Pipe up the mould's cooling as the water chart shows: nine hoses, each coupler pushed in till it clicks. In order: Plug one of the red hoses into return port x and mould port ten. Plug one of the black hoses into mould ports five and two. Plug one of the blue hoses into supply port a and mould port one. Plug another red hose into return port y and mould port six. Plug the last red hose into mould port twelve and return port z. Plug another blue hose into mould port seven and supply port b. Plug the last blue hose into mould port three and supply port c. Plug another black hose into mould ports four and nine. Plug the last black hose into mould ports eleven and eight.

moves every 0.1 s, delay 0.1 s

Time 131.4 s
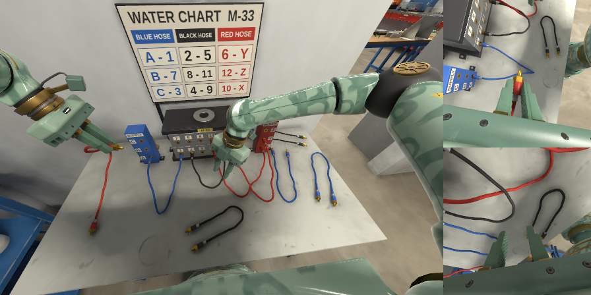C548 R499611318474594478577507436032e579534313 L426572316541591506515499401014e367532251

R492504491496503504500 L504466510499475504500
R492504492496504504500 L505466511499475504500
R491503492497504504500 L506464511498475503500
R492504492497504504500 L506463509498476503500
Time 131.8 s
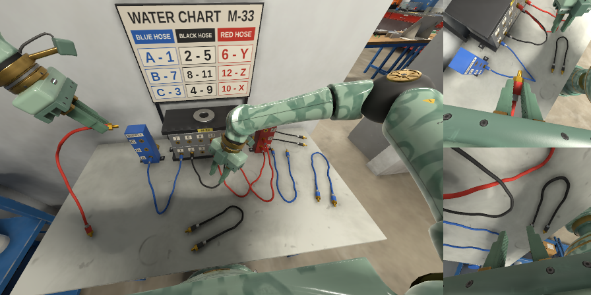C548 R496612314468591475573507432032e579537313 L427558320533593518549500413014e369523253

R492504492497503505500 L506462508498475503500
R492503493497503505500 L507462508498475503500
R492504493497503504500 L508462508497476502500
R491504492497504504500 L508461508497476502500
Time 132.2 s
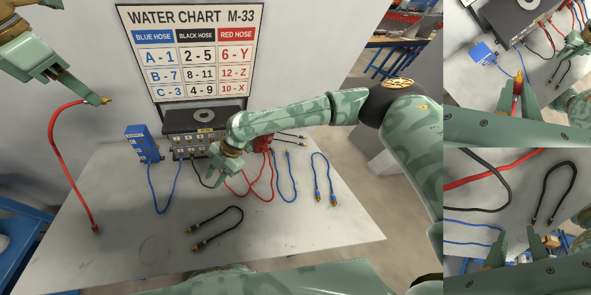C548 R492614311461588472569509429032e580541313 L430542324521594525577500436014e375512257

R491505492498503504500 L508462508497475502500
R492505492498503504500 L510465507497474502500e529462504
R492505493498503503500 L512470506497473502500
R492505493498503503500 L515476504498474501500
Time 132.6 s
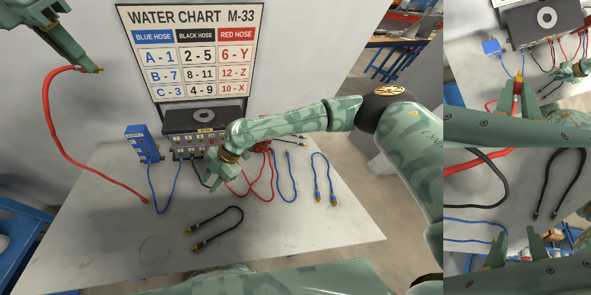C548 R488616308455584471566510425032e580544313 L433527328510596526594499467014e385497260

R492505493498502503500 L518482502499478501500
R491506493498502503500 L516490500499486500500
R491507493499502503500 L515500498500491500500
R492507493499502502500 L520523495500492500500
